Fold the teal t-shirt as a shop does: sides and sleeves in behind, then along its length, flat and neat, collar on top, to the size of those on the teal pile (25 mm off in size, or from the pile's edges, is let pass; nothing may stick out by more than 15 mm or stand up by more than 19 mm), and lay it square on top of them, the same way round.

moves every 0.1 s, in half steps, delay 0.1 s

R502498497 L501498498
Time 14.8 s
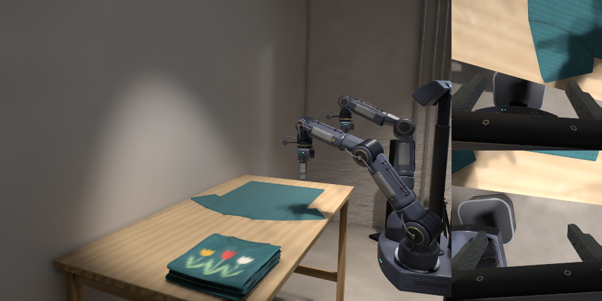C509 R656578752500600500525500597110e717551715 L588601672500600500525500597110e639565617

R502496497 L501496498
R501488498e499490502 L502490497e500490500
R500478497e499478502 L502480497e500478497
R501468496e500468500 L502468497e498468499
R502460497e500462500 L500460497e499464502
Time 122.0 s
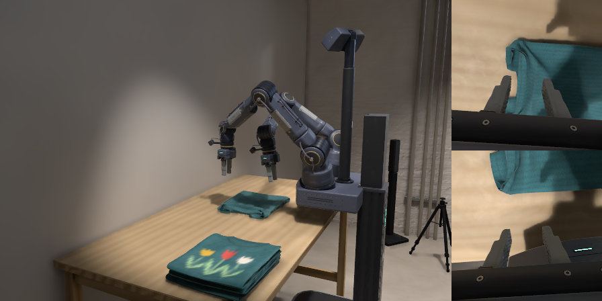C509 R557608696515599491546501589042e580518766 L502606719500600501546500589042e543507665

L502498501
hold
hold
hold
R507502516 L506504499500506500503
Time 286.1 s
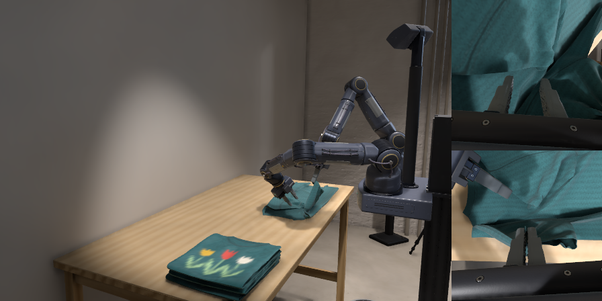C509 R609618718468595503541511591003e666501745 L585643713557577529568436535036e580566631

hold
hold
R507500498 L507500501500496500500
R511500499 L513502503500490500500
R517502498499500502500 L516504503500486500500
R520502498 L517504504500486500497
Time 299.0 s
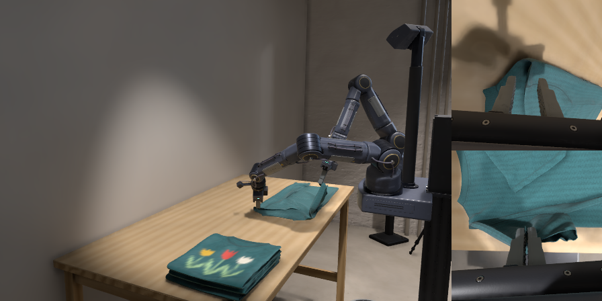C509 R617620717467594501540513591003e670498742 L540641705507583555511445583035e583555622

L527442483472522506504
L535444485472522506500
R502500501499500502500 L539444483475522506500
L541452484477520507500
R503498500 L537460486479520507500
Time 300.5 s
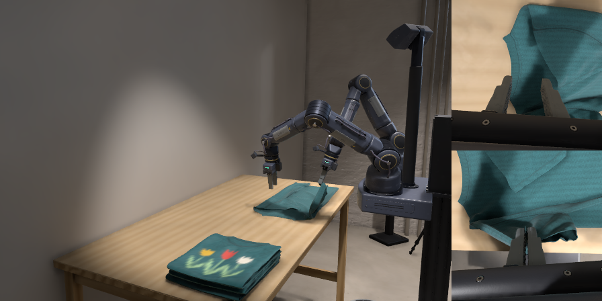C509 R617620717466594501540514590003e670498742 L556619697508598515546483587039e592528629

R483488505498500499500
R477484507
R475482508500498497500
R473482509500498497500
R470484509497498498500
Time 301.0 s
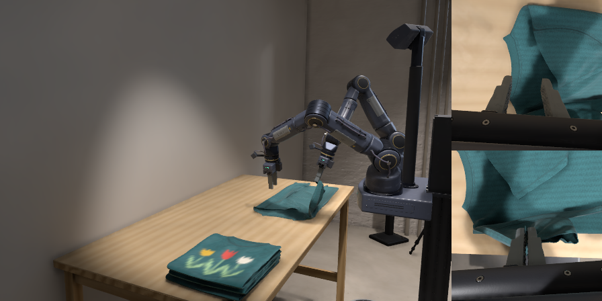C509 R613617718467595500540514591003e670499747 L556619697508598515546483587039e592528629

R467486509497498498500
R464488510498498496500
R462492513498498496500
R462498513498498496500
R460502514499498494500
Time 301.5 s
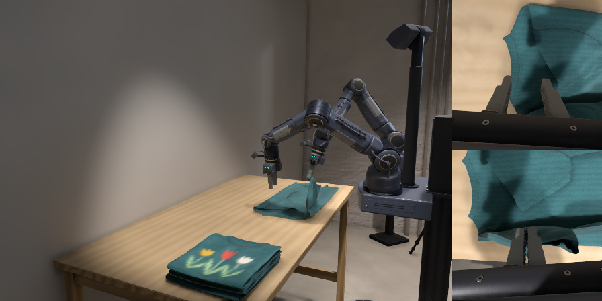C509 R603614721471596498539514591003e667503754 L556619697508598515546483587039e592528629

R459504513498498493500
R458506515498498493500
R456508516498498493500
R459510516498498493500
R458512515498498493500
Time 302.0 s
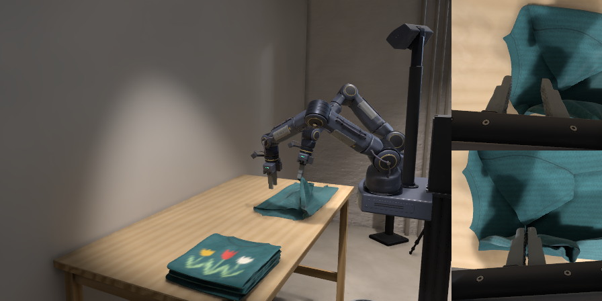C509 R590616725478597495538513592003e657513760 L556619697508598515546483587039e592528629

R459518516498498493500
R459524516498498493500
R459532516499498494500
R459538516499498494500
R462540516499498494500e462560506
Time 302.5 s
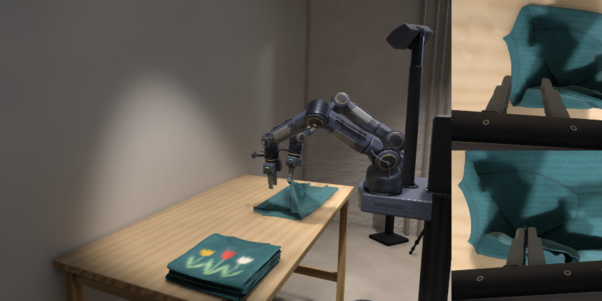C509 R579622729485599494537512592003e649523761 L556619697508598515546483587039e592528629

R465542515499498494500
R468546515499498494500
R469546513499498494500
R473546512499498494500
R474550510499496494500
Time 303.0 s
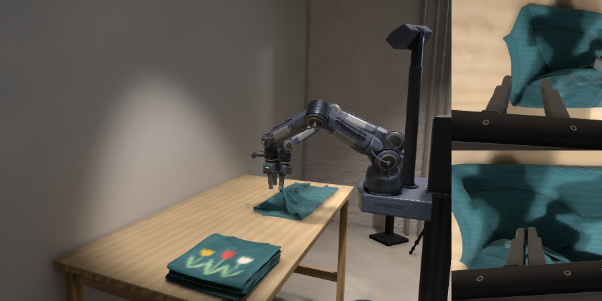C509 R570634733491599493536510593003e640538761 L556619697508598515546483587039e592528629

R477548510499496494500
R481542508499498494500
R491524505
R499508502
R502498501
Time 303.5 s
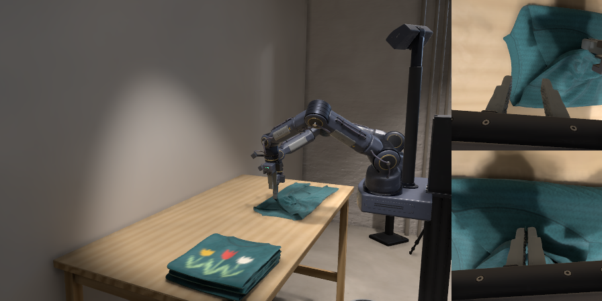C509 R564645735497600492534509594003e634551758 L556619697508598515546483587039e592528629

hold
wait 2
R502502501
R500508500
R499510502
R500510503500500500540
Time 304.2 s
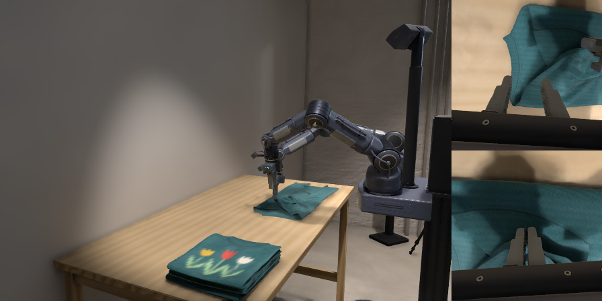C509 R563646735497600492534509594003e634552758 L556619697508598515546483587039e592528629

R502504501500500500540
R503500500500500500540
R503498500500500500540
R502498501500500500527
hold
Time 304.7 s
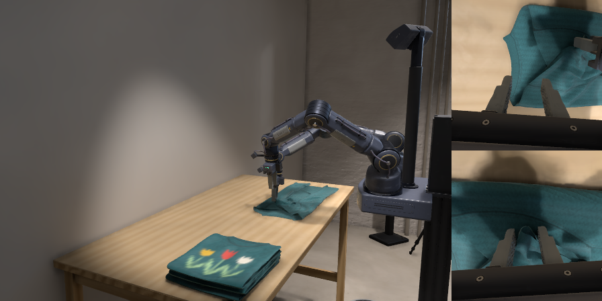C509 R563648735497600492534509594038e633553758 L556619697508598515546483587039e592528629

hold
hold
L504500501
L507504498501502498500
L512508494504502498500
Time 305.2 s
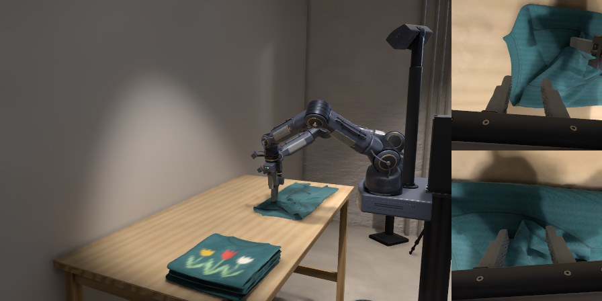C509 R563648736497600492534509594050e633554757 L557619697508598515546483587039e592528629

L516510493505502497500
R504496501 L517510491505502497500
R506484499 L517514491507504495500
R507470501 L519516489508504496500
R507460501 L522518489508504496500
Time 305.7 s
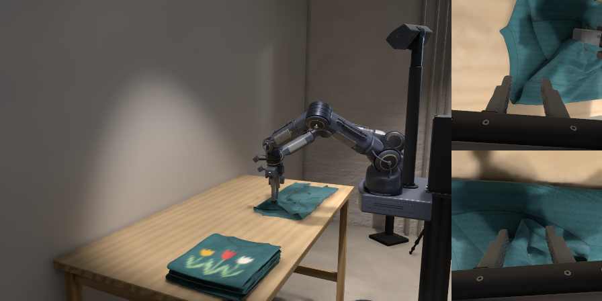C509 R563646735497600492534509594050e633553758 L560623694512597520548476585039e592529625

R507460501 L523516488508504496500
R507462501 L524518486508504493500
R507464501 L524520486509504495500
R516470503 L526520487509504495500e495524471
R525478504500500500497 L526520487509504495500
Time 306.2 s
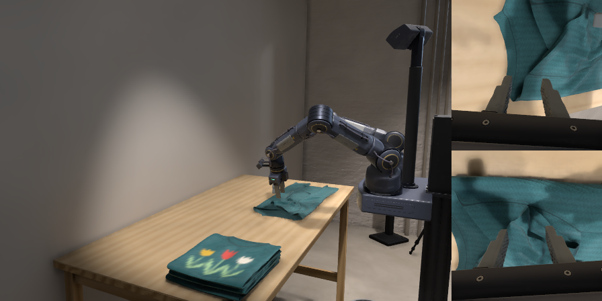C509 R565636736497600492534509594050e636544759 L566629690518594528550467580039e592533617

R532480508499502502500 L527522486509504495500
R538480507497502500500e524474527 L525520484508504493500
R544476509497502500500e527470530 L527520486509504492500
R545474508e530466527 L526520487511504493500
R548472508497502500500 L524520486509504495500
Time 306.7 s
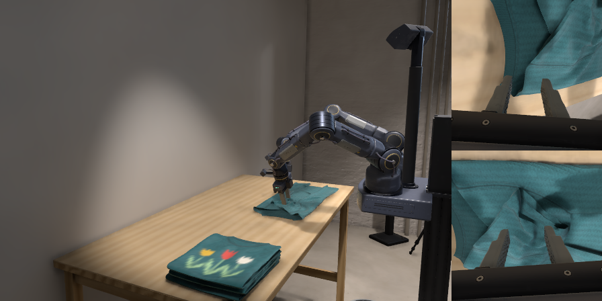C509 R574631737496599491535510593047e642537764 L572634687525591535550458576039e592538611

R549474509 L524520486509504495500
R549472509497502500500 L523518488509504495500
R551472510497504500496 L523518488508504496500
R549472509 L523516488507504495500
R547474509 L522516489507504495500
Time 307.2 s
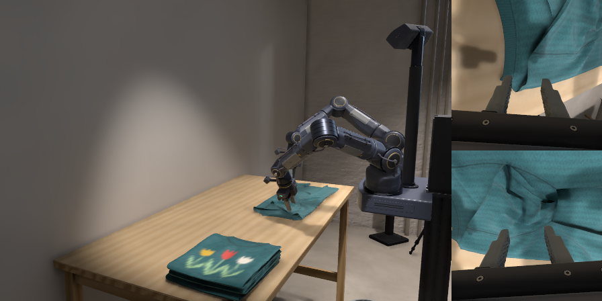C509 R586624739495599489538512592045e652526770 L578640683530586541551449570039e593544604

R542476508497502500500 L519514489507504495500
R541478507 L516514490505504497500
R533480506 L515512491505502497500
R528484507 L513508493505502497500
R517490504 L509504495
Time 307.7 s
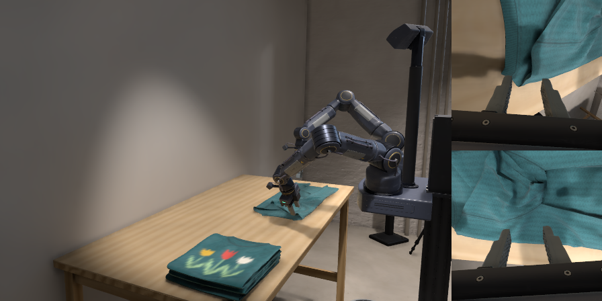C509 R597618741494599488538514591043e662518773 L582644680535582545550443565039e594550599

hold
hold
hold
L507504508500502500500
L510510513500504500500
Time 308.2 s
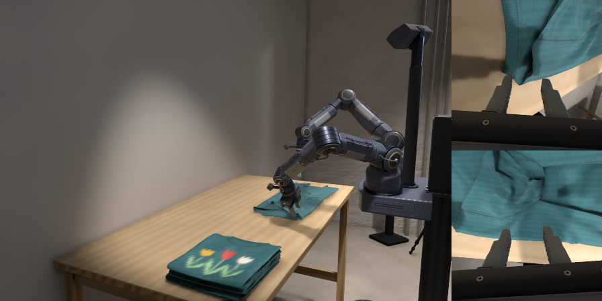C509 R597617741495599488538514591043e662517773 L583645680536582545551442564039e593550599

L510514516500506500500
L509514515499506502500
L510514516499506502500
L510512516500506500500
L508506512
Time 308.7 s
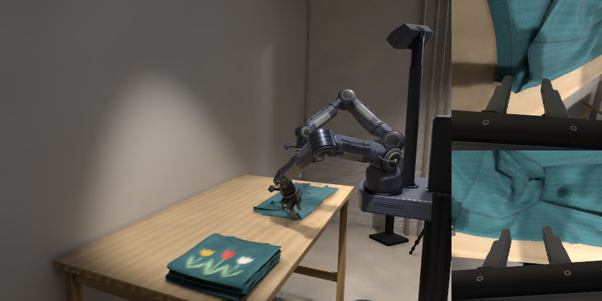C509 R597617741495599488538514591043e662517773 L585648684538582543554443562039e591553602

L510502510
L513500513
L513500516
L513500516
L512500514
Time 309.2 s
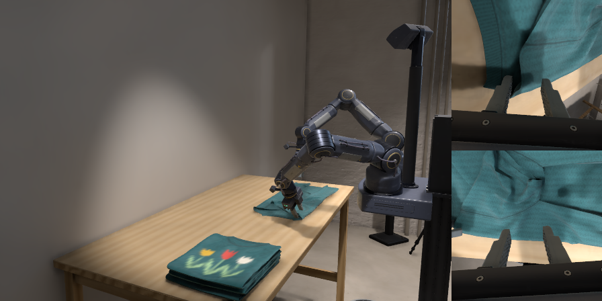C509 R597617741495599488538514591043e662517773 L587649688538582543554443561039e589554605

L510500513e496508505
L510500510502500501495
L505500504
L501502498500500500489
L498504496
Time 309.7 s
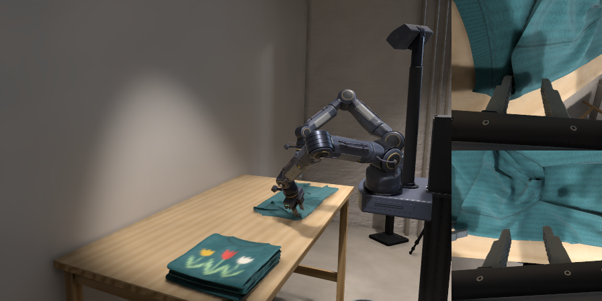C509 R597617741495599488538514591043e662517773 L589650690538582543554442561039e589555606

L498502496500500500483
L498502496
L498502496499500502490
L498502496499500502490
L498502496500500500497
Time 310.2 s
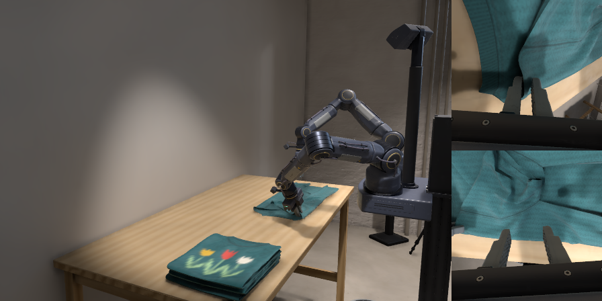C509 R597617741495599488538514591043e662517773 L587651689538582543555443561012e589555605

L498504496
L498502496500500500494
L498502496
L498502496
L500502497500500500495
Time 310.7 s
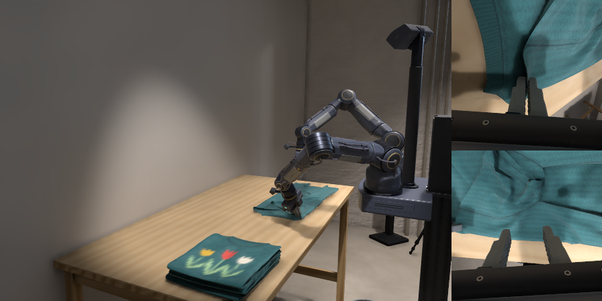C509 R597617741495599488538514591043e662517773 L586652687538582543555443561003e589556605

hold
hold
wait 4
L504494498
L508488496500502500500
L511484493
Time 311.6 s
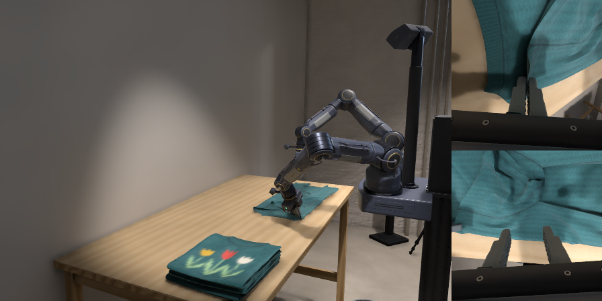C509 R597617741495599488538514591043e662517773 L587652687538582543555443561003e589556605

L512486492
L513486490500502500500
L515488491
L515490491500504500500
L515492491500504500500
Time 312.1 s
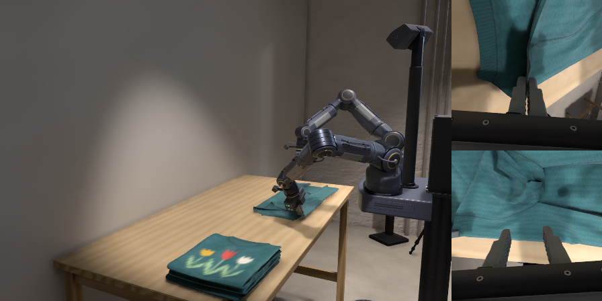C509 R597617741495599488538514591043e662517773 L589648685539582542556442560003e591553603

L513492490500504500500
L513494490500504500500
L513498490500506500500
L512502492
L511504493501502498500
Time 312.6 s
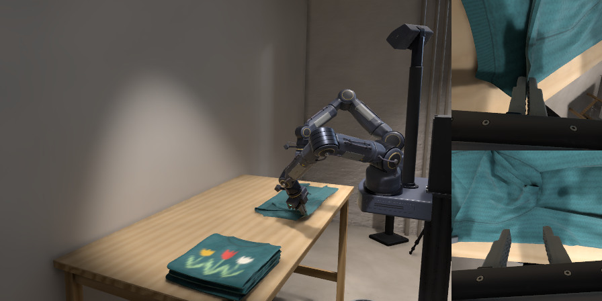C509 R597617741495599488538514591043e662517773 L593648682541582540558442557003e592551601

L509506495501502498500
L505504497501502498500
hold
hold
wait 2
R487506494500500503495
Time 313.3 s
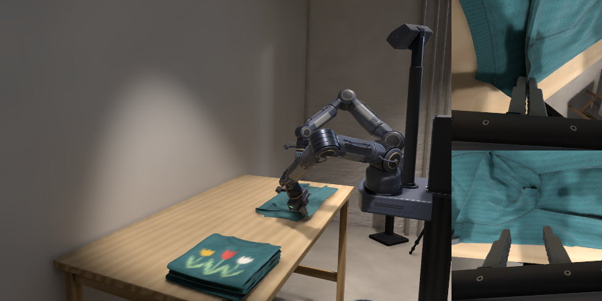C509 R597617741495599488538514591043e662517773 L594649681542581541558441556003e592553600

R472514487501500506491
R461522482502500507500
R452526480502498507486
R446530477504498508500
R442532477502498510494
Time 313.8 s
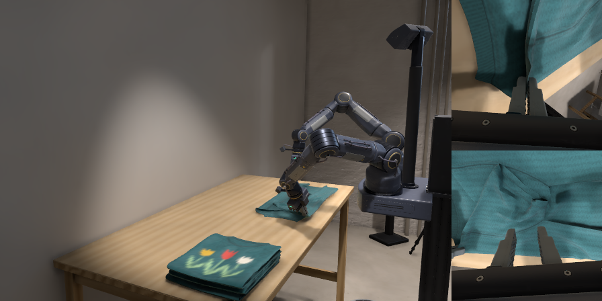C509 R588623737490599489537514592029e653523769 L594649681542581541558441556003e592553600

R437532473502498510500
R436532474504498511493
R437534473504498511500
R437534473504498511495
R436534474504498511500e458554469
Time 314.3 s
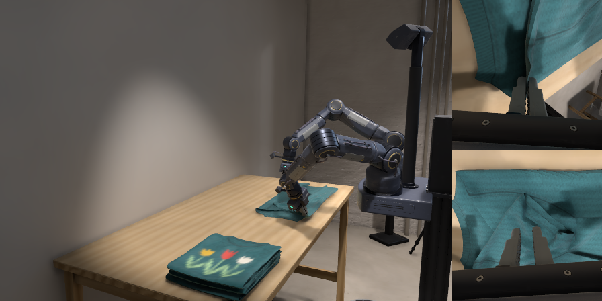C509 R572631731483598491535514593016e644532762 L593649681542581541558441556003e592553600

R439530474502498510497
R445528476502498510500
R451526478502498510495
R455522482504498508500
R464518487502500507500
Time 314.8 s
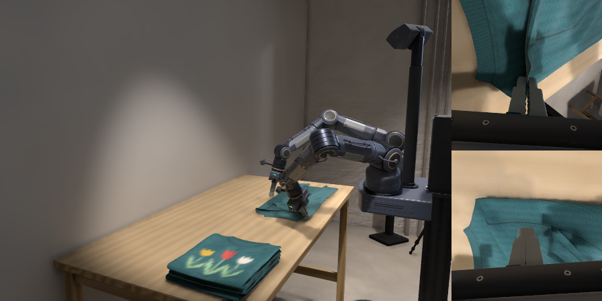C509 R556640725475597494532514594000e634545753 L593649681542581541558441556003e592553600

R481516492
R495514496
R503516500
R502518501
R502522501
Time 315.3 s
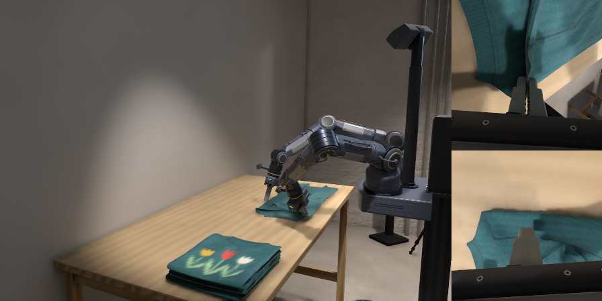C509 R551645722473596495531514594000e631550750 L594649681542581541558441556003e592553600

R503522500
R504522501
R503520502
R502518501
R502514501
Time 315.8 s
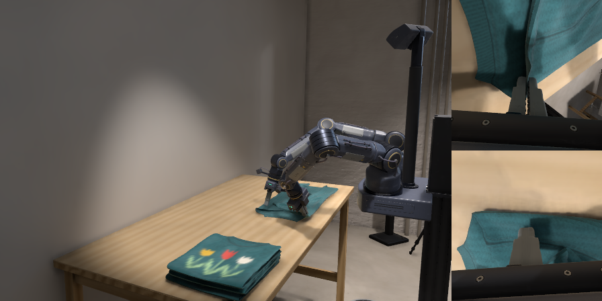C509 R551651722473596495531514594000e630554749 L593649681542581541558441556003e592553600

L503498500
R502502501
R499498502 L504498498
R498498503 L505498497
R496498505 L505498497
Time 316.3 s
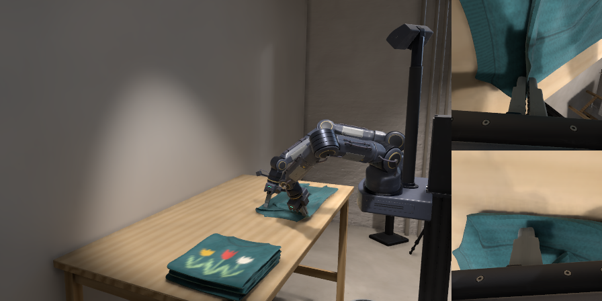C509 R550653723473596495531514594000e630556749 L594649681542581541558441556003e592553600

R496500505 L505498497
R495498506 L505498497
R493498505 L505498497
R495498503 L505500497
R498498503 L505500497
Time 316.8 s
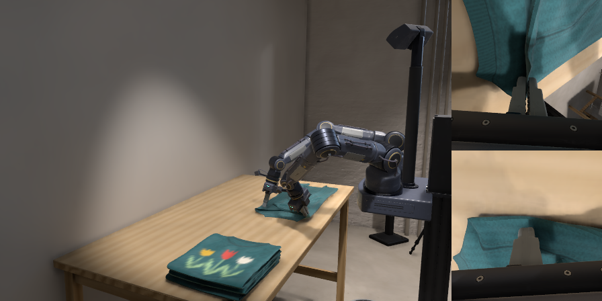C509 R548653724473596495531514594000e630558748 L594648680542581541558441556003e593552599

R498498503
hold
L503498500
R502498501
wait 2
L502500501
L500504503501498498500
